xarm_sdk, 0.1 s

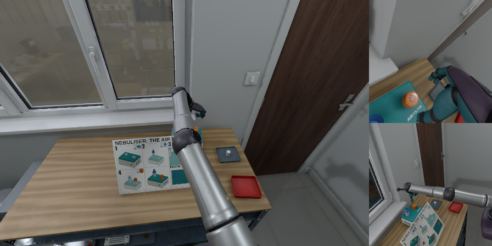R 792 -9 1086, 0 0 -100, 35 -94 0, 78, tips 15 0 125, 24 93 126, 6 94 125, -10 40 66, -22 39 59. Base. Camera 29 145 1693, 76 -9 -64, -11 -99 0
arm.set_servo_cartesian([792.0, -9.5, 1085.5, -179.9, 0.2, 20.5])
arm.set_gripper_position(689)
arm.move_thumb(15.1, 0.5, 124.7)
arm.move_index(23.8, 93.0, 125.6)
arm.move_middle(6.0, 93.6, 125.3)
arm.move_ring(-9.9, 39.9, 66.4)
arm.move_little(-21.7, 39.0, 59.3)
base.move(0.0, 0.0, 0.0)

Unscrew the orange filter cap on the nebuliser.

arm.set_servo_cartesian([799.7, -3.0, 1073.6, -180.2, -0.1, 24.0])
arm.set_gripper_position(687)
arm.move_thumb(15.2, 0.5, 124.8)
arm.move_index(23.8, 92.8, 125.6)
arm.move_middle(6.0, 93.8, 125.3)
arm.move_ring(-9.9, 39.9, 66.5)
arm.move_little(-21.6, 39.0, 59.2)
base.move(-0.2, 0.0, 0.0)
